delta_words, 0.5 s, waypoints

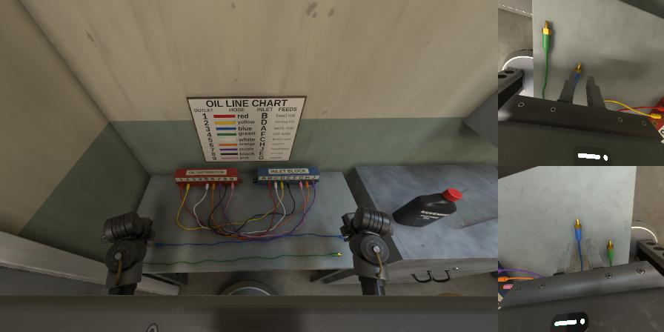R 388 712 226, 11 99 11, 7 10 -99, 21. L -390 711 206, -11 99 10, -2 -10 99, 21. Base. Head 0 50. Camera 771, 0 77 64, 100 0 0

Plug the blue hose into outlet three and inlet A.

R right 12 away 10 cw 10 tipleft 1 L right 0 tipaway 0 B500500500
